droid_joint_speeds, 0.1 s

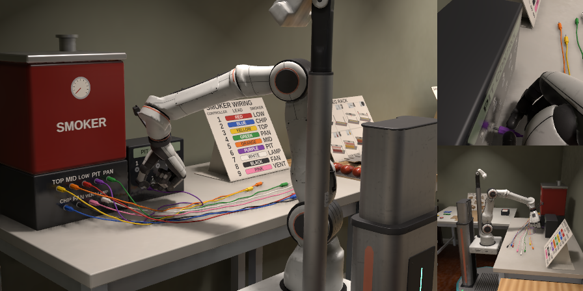R joints -20 4 106 -49 72 117, 622 99 42, 44 28 -85, -5 -94 -33, 0, tips 24 52 155, 26 79 157, 10 64 90, -14 61 81, -31 59 73. Torso joints 350. Base. Camera -843 1197 522, 71 -68 -18, -69 -72 0

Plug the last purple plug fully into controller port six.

[-0.01, 0.03, -0.06, 0.00, 0.03, -0.02, 1.00, 0.000, 0.010, 0.000, 0.001, -0.010, -0.010, 0.000, 0.000, -0.016, 0.008, 0.010, -0.002, 0.000, 0.000, 0.000, 0.000, 0.000, 0.000, 0.00]
